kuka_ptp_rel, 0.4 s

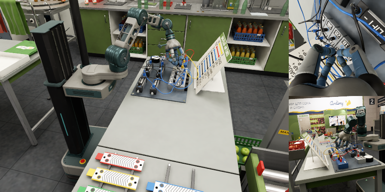R joints -7 -53 38 83 69 56 -80, 576 219 960, 32 -47 -82, 25 88 -40, 14, tips 0 -20 156, 14 0 153, 0 13 153, -19 0 156. Torso joints 566. Base. Camera 563 -1046 1584, -13 80 -59, 99 16 -1

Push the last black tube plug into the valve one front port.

PTP_REL {A1 2.42, A2 -2.96, A3 2.19, A4 1.89, A5 -4.31, A6 -1.50, A7 6.04}
GRIP(0.0)
SET_thumb({thumb_x 0.0, thumb_y 1.1, thumb_z -0.6})
SET_index({index_x -1.8, index_y 0.0, index_z 0.0})
SET_middle({middle_x 0.0, middle_y -1.2, middle_z -0.5})
SET_ring({ring_x 1.9, ring_y 0.0, ring_z -0.3})
